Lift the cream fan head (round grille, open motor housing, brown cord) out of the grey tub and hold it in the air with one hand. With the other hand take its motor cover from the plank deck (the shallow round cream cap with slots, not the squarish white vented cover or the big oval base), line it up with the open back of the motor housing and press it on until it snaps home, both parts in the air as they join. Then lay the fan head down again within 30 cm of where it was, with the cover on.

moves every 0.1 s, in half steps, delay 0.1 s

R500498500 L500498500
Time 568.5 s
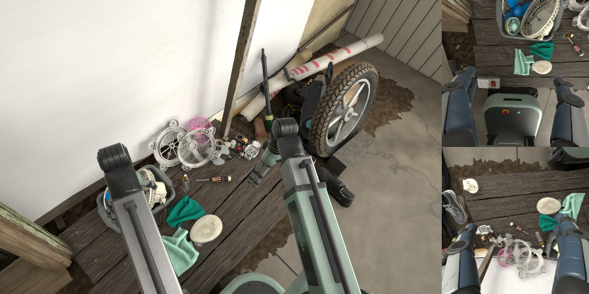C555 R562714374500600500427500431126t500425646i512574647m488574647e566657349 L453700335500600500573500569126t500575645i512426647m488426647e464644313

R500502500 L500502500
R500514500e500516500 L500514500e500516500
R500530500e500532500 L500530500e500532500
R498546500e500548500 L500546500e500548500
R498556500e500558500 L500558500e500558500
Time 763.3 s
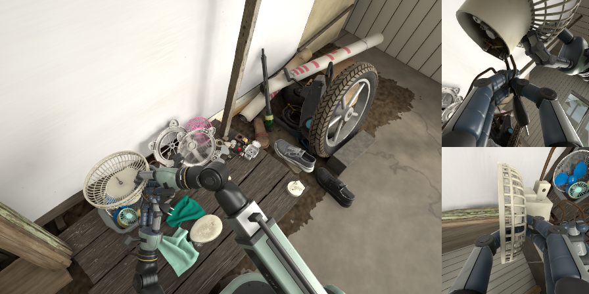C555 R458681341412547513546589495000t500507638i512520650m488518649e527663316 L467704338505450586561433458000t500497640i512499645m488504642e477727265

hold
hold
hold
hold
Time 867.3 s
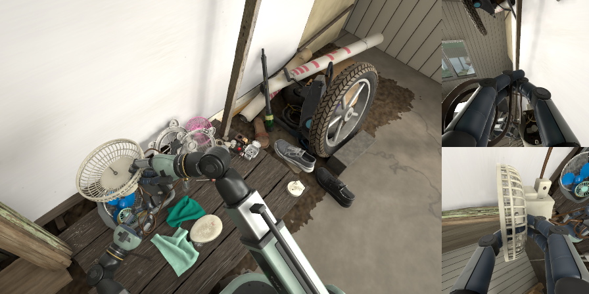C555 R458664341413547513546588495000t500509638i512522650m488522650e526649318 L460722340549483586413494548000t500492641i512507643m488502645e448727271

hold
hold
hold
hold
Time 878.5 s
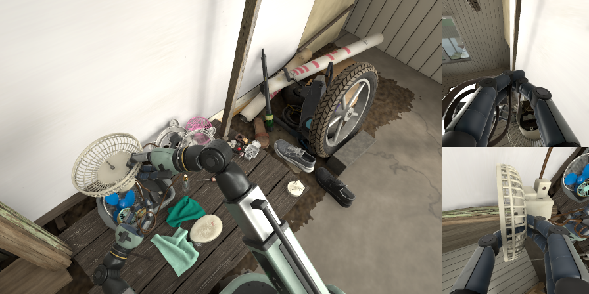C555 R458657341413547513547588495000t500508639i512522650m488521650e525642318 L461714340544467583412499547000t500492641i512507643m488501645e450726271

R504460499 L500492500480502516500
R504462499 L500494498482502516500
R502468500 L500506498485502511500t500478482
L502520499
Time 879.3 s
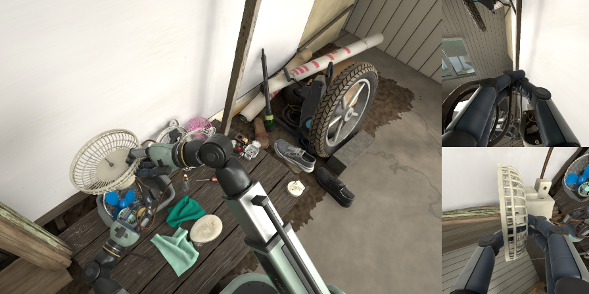C555 R458653341413547513547588495000t500511637i512524650m488524650e525639319 L461712340549482586413494548000t500492641i512508643m488501645e449719270

L502536499
R502494499501500502500t500511491 L500494500500500500500
Lt500477481m500523485
Ri500455478
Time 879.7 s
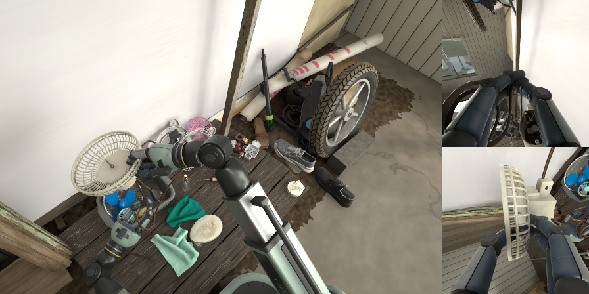C555 R457654341413547513547588495000t500512636i512525651m488524651e525639318 L461712340549482586413493548000t500492641i512508643m488502644e449718270

R502494500i500458479
hold
Rm500459479
hold
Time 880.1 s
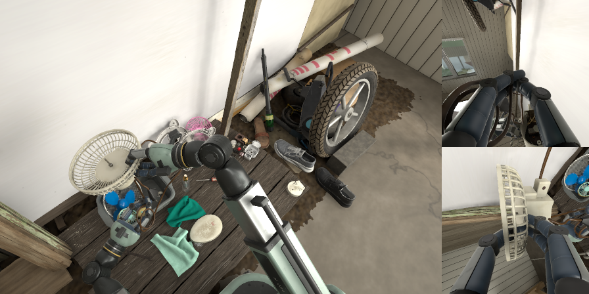C555 R457654341413547513547588495000t500510636i512523650m488523650e525639319 L461711340549482586413493548000t500492641i512508643m488501645e449718270

hold
hold
hold
hold
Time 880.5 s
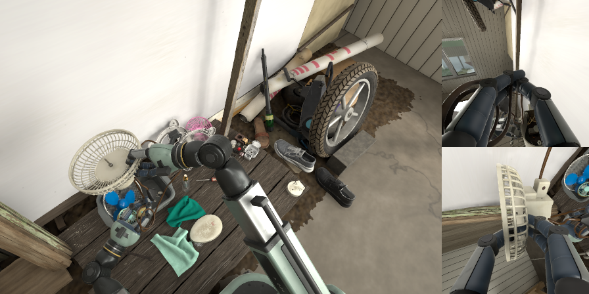C555 R457654341413548513547588495000t500510636i512523650m488523650e525639319 L461712340549482586413493548000t500492641i512508643m488501645e449718270

hold
hold
hold
Lt500477480
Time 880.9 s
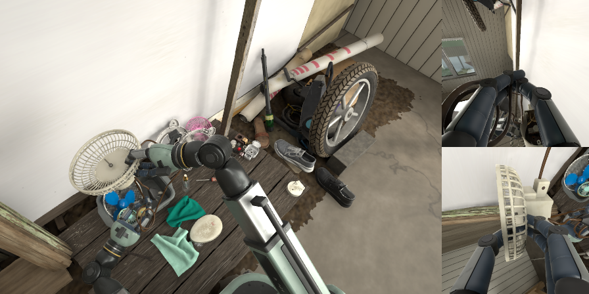C555 R457654341413548513547588495000t500509636i512522650m488522650e525639319 L461712340549482586413493548000t500492642i512508643m488502645e449718270

hold
Rt500515489i500460480m500460480 Lt500478481
Lt500478482
hold
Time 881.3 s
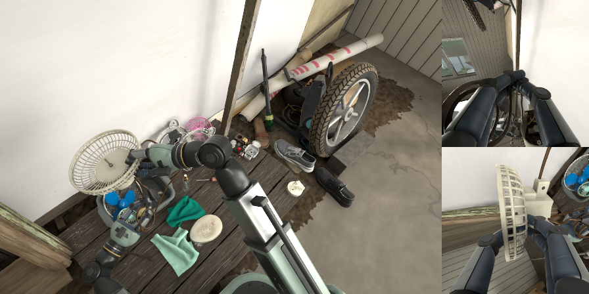C555 R457654341413548513547588495000t500510636i512523650m488522650e525639319 L461712340549482586413493548000t500492641i512508643m488502645e449718270

hold
hold
L500496500498500500500
R502492500500500502500 L498486500
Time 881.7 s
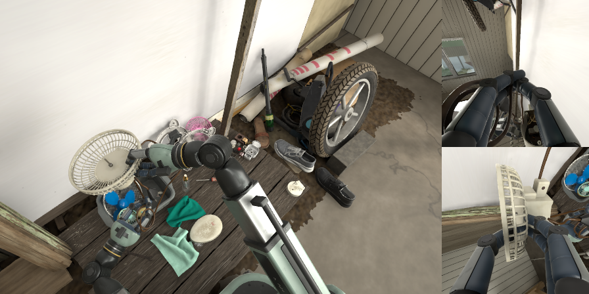C555 R457654341413548513547588495000t500510636i512523650m488522650e525639319 L461712340549482586413493548000t500492641i512508643m488502645e449718270

R505490505493502504500 L497474503499500498500
R506492510485504505500 L498468510501498494500t500478481
R508492518475506509500i500463481m500462481 L501470523510496490500
R509492523467508509500 L504478534522494487500
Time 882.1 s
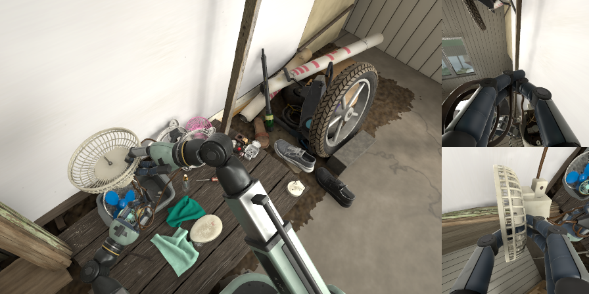C555 R458653342412547511546588489000t500508637i512521650m488521650e525639321 L460708341548481586412495548000t500492641i512508642m488502644e449716272

R510492527462510512500 L507486541528494484500
R510494527460510511500 L507490543531492482500
R509498525460510511500 L506492538526492484500t500478482
R509502523461510509500 L503494530520494486500
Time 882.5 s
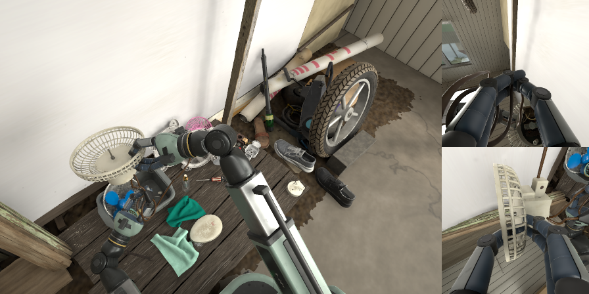C555 R459652347410544506539585466000t500508637i512521650m488521650e527639328 L461705348542463583410496544000t500492640i512508642m488503644e452723280

R509506523461510509500 L502496517512496493500
R507508522461510509500
R506506518467508509500t500517488
R507506514476504507500
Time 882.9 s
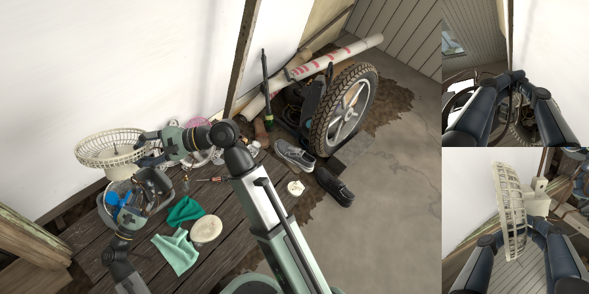C555 R461654351409540501533576444000t500508637i512520650m488520650e529643333 L461704351538455581409497541000t500492641i512508642m488502644e454726283

R504502509487502505500
hold
R502496500t500519486i500465483m500465482
hold
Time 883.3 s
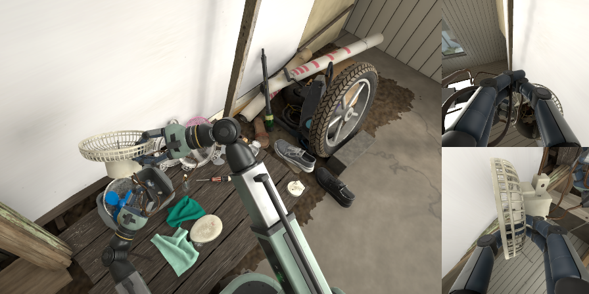C555 R461655352408539499531571437000t500507638i512519649m488519650e530644335 L462704351538455581409497541000t500492641i512508642m488503644e454726283

Rt500520485
hold
hold
hold
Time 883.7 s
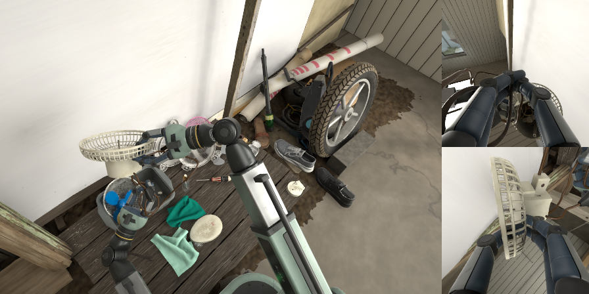C555 R461655352408539499531571437000t500507638i512520649m488519650e530644335 L462704351538455581409497541000t500492641i512508642m488503644e454726283

hold
hold
hold
hold
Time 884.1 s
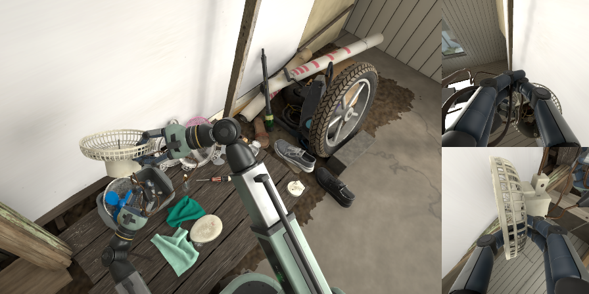C555 R461655352408539499531571437000t500508638i512520649m488519650e530644335 L462704351538455581409497541000t500492641i512508642m488503644e454726283

hold
Rt500521484i500466484
hold
hold
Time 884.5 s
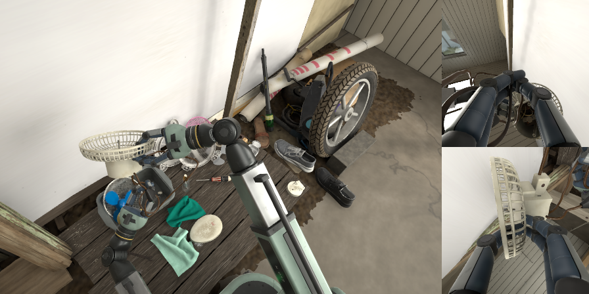C555 R461655352408539499531571437000t500507638i512520649m488519650e530644335 L462704351538455581409497541000t500492641i512508642m488503644e454726283

hold
hold
Rt500521483
hold
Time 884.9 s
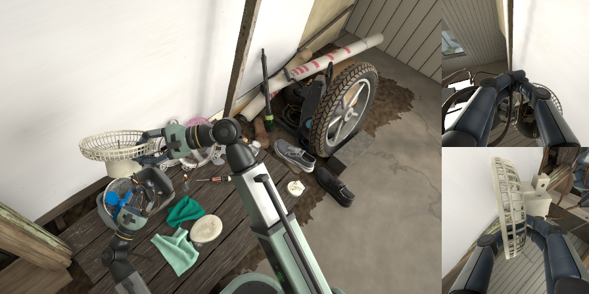C555 R461655352408539499531571437000t500507638i512520650m488519650e530644335 L462704351538455581409497541000t500492641i512508642m488503644e454726283

hold
hold
hold
hold
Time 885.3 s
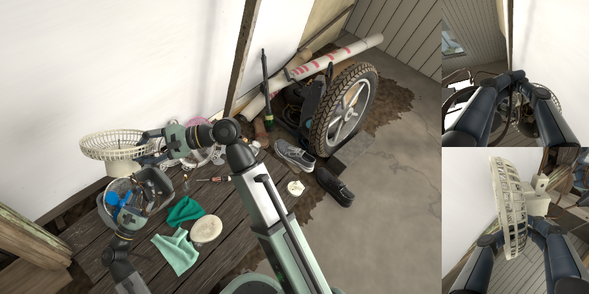C555 R461655352408539499531571437000t500508637i512520650m488520650e530644335 L462704351538455581409497541000t500492641i512508642m488503644e454726283

L501506502
L503514505
Rt500522482 L504520507
L504522509502500500500
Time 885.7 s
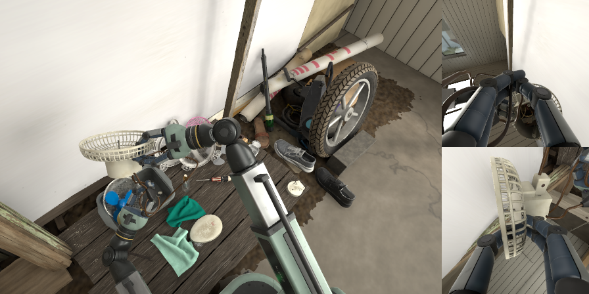C555 R461655352408539499531571437000t500507638i512520650m488519650e530644335 L462706352538455581409498541000t500492641i512508642m488503644e454728284

L504524509
L504524507
L503516505
Rt500521481i500467485m500461481
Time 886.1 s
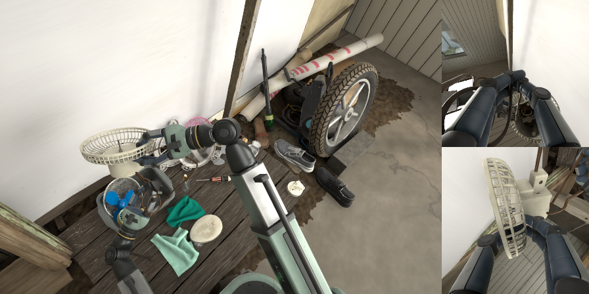C555 R461656352408539500531572438000t500508638i512519649m488522650e530644335 L462710353538454580409497541000t500492641i512508642m488502644e454731285

hold
hold
hold
hold
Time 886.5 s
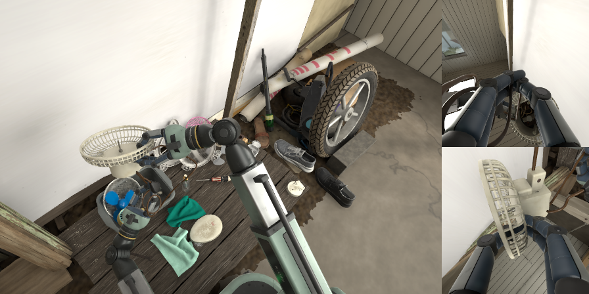C555 R461655352408539500531572438000t500509637i512519649m488523651e530644335 L462710353538454580409497541000t500492641i512508642m488502644e454731285

hold
hold
Ri500468486m500460480
hold
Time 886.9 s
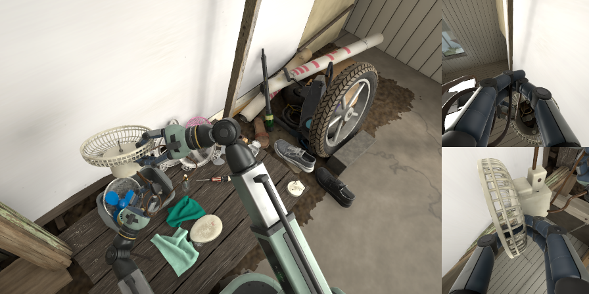C555 R461655352408539500531572438000t500508638i512519649m488522651e530644335 L462710353538454580409497541000t500492641i512508642m488502644e454731285

hold
hold
hold
Rt500522480
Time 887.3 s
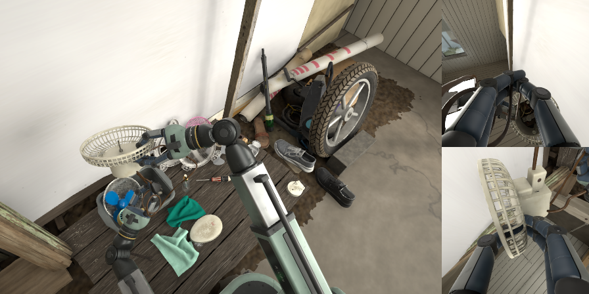C555 R461655352408539500531572438000t500508638i512519649m488522651e530644335 L462710353538454580409497541000t500492641i512508642m488502644e454731285

hold
hold
hold
L500496498
